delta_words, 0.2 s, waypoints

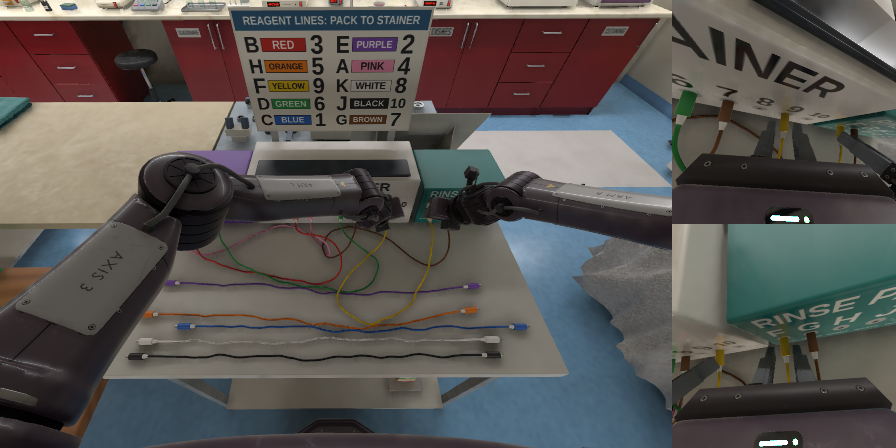R 264 592 520, -16 80 57, 97 23 -4, 24. L 130 591 518, 28 76 58, 93 -37 4, 24. Base. Head 0 50. Camera 662, 0 77 64, 100 0 0

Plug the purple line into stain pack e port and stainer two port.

R right 1 up 14 near 21 tipnear 1 cw 7 tipright 1 L left 36 up 13 near 21 tipnear 1 ccw 7 tipleft 2 B500500500 E501500
